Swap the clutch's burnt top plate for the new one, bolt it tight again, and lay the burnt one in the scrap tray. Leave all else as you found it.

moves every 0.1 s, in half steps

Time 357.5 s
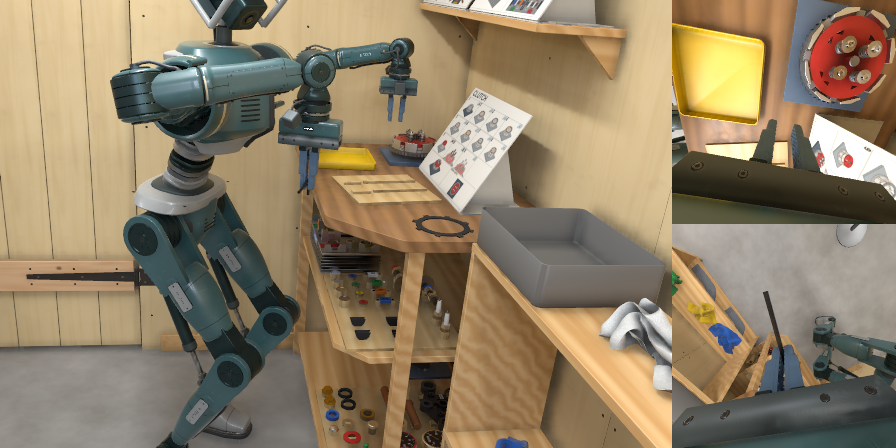C521 R494595542500600500402500518004e424553522 L554602753501600500599499512022e487567780

L459484446500400503500
L459486446500400503500
L460486447500402500500
L460486447500400500500
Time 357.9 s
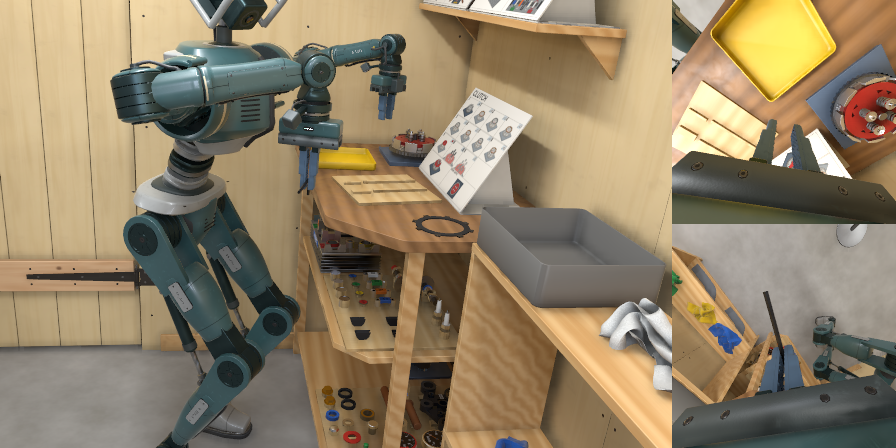C521 R494595542500600500402500518004e424553522 L546599741500600501566499575022e485566781

L460484447500400500500
L459486446498402501500
L459486446498402501500
L460486447500402500500
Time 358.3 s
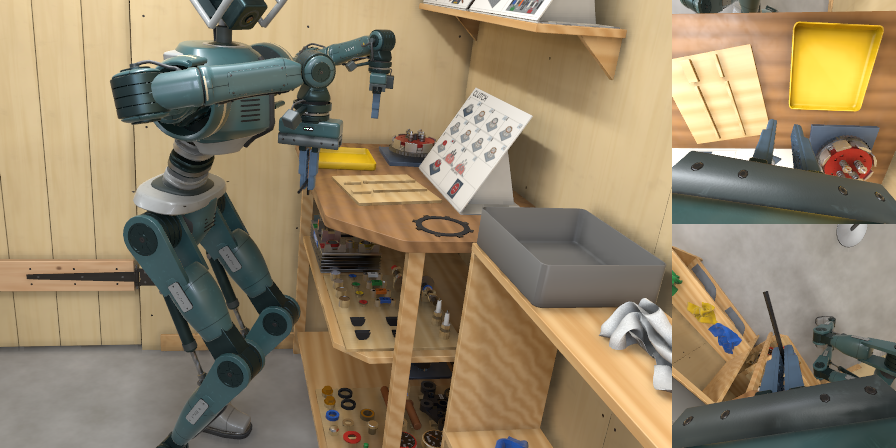C521 R494595542500600500402500518004e424553522 L537596730500600500500500600022e486566780

L461486449500404500500
L464486452498410501500
L472490464498430501500e519504492
L481494474501452502500e515500494
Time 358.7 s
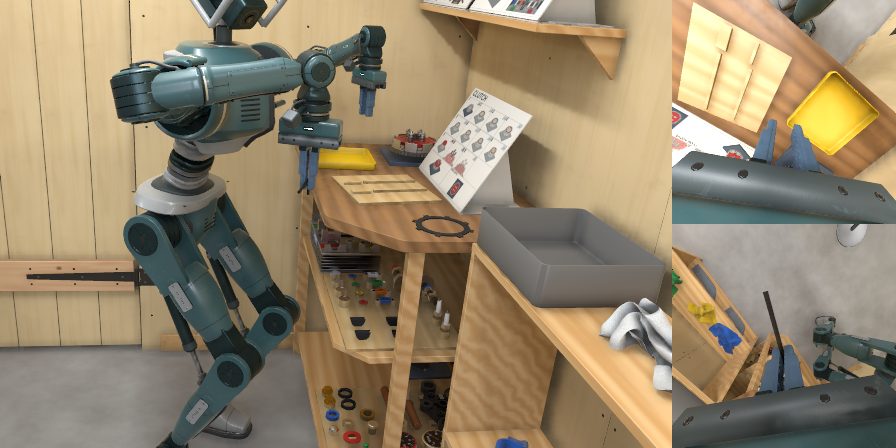C521 R494595542500600500402500518004e424553522 L530594721500600500445500584022e491567779

L491496487501474502500
hold
hold
hold
hold
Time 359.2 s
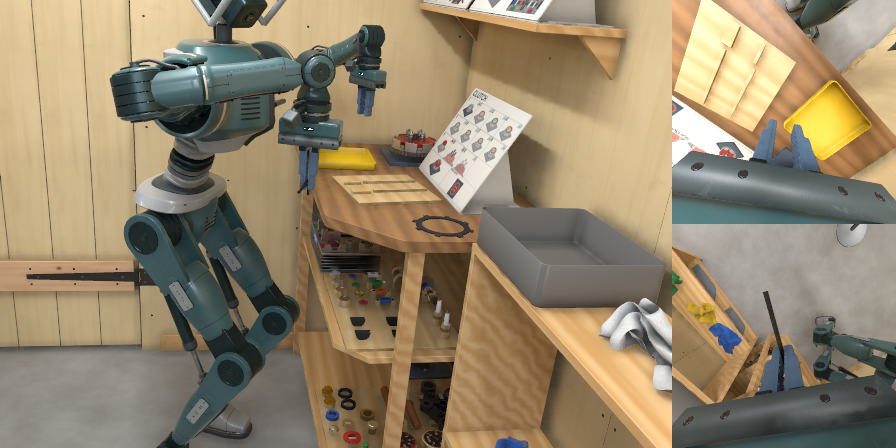C521 R494595542500600500402500518004e424553522 L529593720500600500439500579022e492567778

B500500504
B499499510
B499498517
B498497524
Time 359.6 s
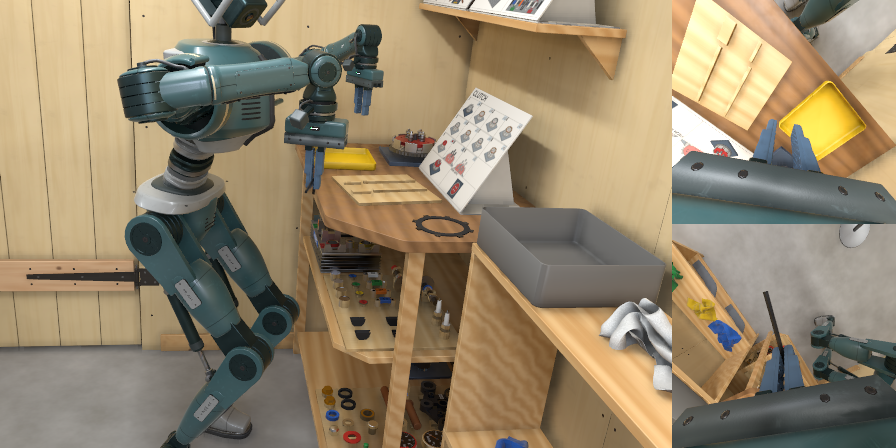C521 R498595544500600500401500514004e427553521 L526593723500600500436500577022e488567779

B498496532
B498495539
B498495545
B497494550
